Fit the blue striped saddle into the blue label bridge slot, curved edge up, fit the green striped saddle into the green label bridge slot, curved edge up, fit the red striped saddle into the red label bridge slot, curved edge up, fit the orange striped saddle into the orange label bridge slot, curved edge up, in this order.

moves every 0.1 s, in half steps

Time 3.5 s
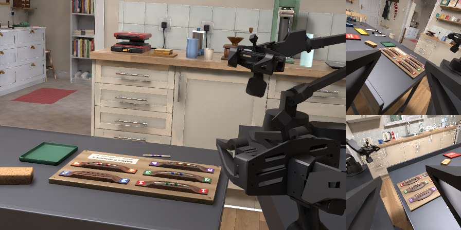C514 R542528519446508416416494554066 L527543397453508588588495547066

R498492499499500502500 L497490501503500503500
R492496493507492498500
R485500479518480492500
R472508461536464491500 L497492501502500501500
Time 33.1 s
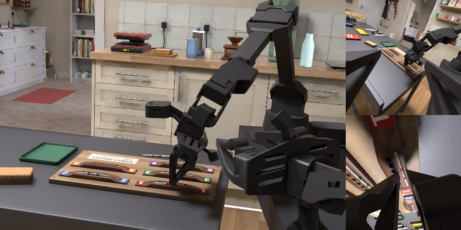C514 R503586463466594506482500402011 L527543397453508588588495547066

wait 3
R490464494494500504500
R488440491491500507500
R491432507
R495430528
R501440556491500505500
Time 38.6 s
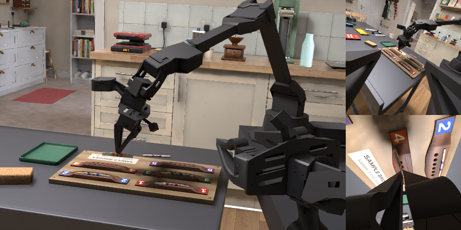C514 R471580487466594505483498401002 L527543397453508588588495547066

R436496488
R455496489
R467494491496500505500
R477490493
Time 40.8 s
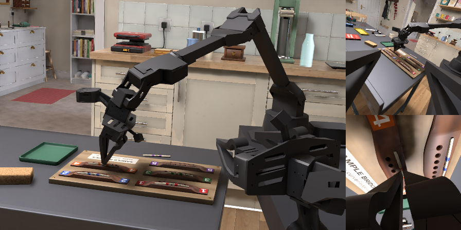C514 R465586486466594504483498401002 L527543397453508588588495547066

R493490502499500502500
R491488501499500504500
R491490501
R491494501499500502500
R493496502
R496498500
R497498501
hold
hold
R497498501500500500510
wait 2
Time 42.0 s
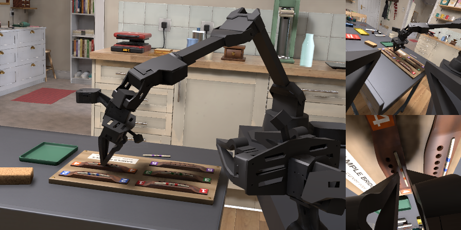C514 R465586486466594504483498401012 L527543397453508588588495547066

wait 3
R493464495496500505500
R490434494493500508500
R491408494492500510500
R496386499492500510540
R508370507494500510540
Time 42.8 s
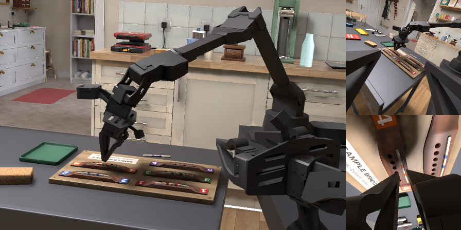C514 R465582486466594504483498401021 L527543397453508588588495547066

R524370520495500507540
R539380532495500507516
R546396535
R543414534
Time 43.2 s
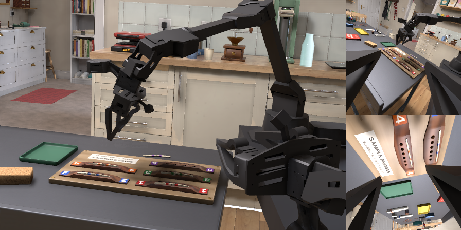C514 R471569490466594504483498401066 L527543397453508588588495547066

R534432528
R522446520
hold
hold
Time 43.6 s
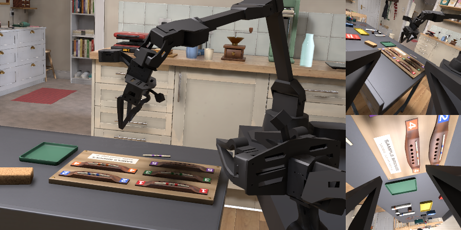C514 R475564494466594504483498401066 L527543397453508588588495547066

R498464499
hold
R496464499
hold
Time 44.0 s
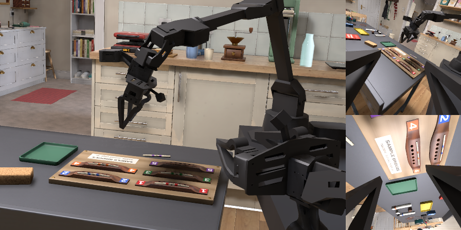C514 R476564494466594504483498401066 L527543397453508588588495547066

hold
hold
hold
hold
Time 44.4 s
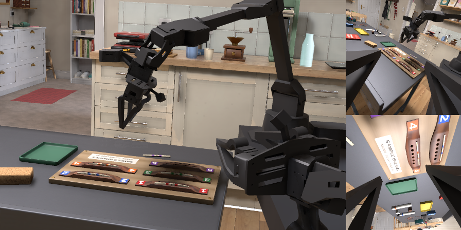C514 R476564494466594504483498401066 L527543397453508588588495547066

done
